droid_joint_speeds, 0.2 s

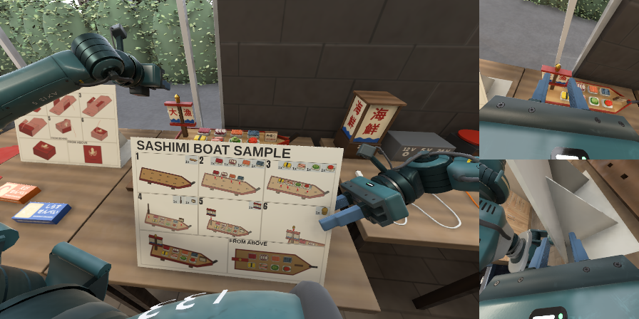R joints -61 144 37 104 8 59 -86, 355 -60 902, -46 77 -44, 84 21 -50, 38. L joints 100 81 -82 111 -125 63 50, 547 443 1052, 84 21 -50, 24 -97 0, 35. Torso joints 281. Base. Head 20 40. Camera 110 29 1219, 73 26 -64, 34 -94 0

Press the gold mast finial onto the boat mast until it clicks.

[0.07, -0.11, -0.08, -0.09, -0.09, 0.20, 0.01, 0.55, 0.00, 0.00, 0.00, 0.00, 0.00, 0.00, 0.00, 0.68, 0.000, 0.000, 0.000, 0.00, 0.00, 0.00]
